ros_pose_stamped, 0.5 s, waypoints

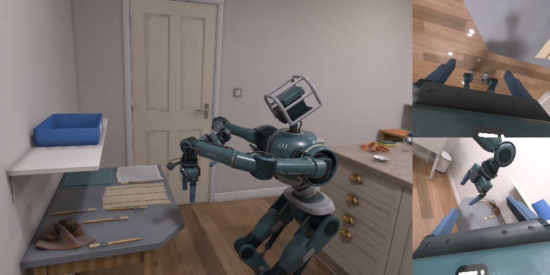R 462 -52 1035, 71 65 -25, 52 -25 82, 110. L 577 90 914, 0 0 -100, 0 -100 0, 110. Base. Camera 871 1141 1426, -32 -92 -24, -95 32 4
right_pose: {position: {x: 0.4615, y: -0.0521, z: 1.0351}, orientation: {x: 0.507, y: 0.607, z: 0.606, w: 0.081}}
right_gripper: {position: 0.1100}
left_pose: {position: {x: 0.5771, y: 0.0897, z: 0.9141}, orientation: {x: 1.000, y: 0.000, z: 0.000, w: 0.000}}
left_gripper: {position: 0.1100}
base: {forward: 0.0000, left: 0.0000, turn_left: 0.000}

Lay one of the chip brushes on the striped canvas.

right_pose: {position: {x: 0.4524, y: -0.1045, z: 0.9702}, orientation: {x: 0.830, y: 0.343, z: 0.439, w: -0.034}}
left_pose: {position: {x: 0.5769, y: 0.0896, z: 0.9142}, orientation: {x: 1.000, y: 0.000, z: 0.000, w: 0.000}}
